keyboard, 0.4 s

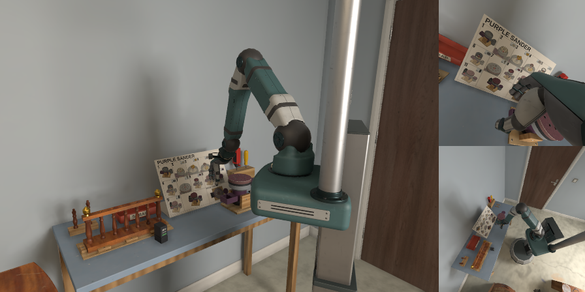R -23 481 1296, -11 99 -3, -33 0 95, 64, tips 15 8 125, 21 86 125, 4 86 125. Base. Camera 684, 0 23 97, 100 0 0

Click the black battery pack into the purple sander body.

> a69 f18 s63 k1 q9 j1
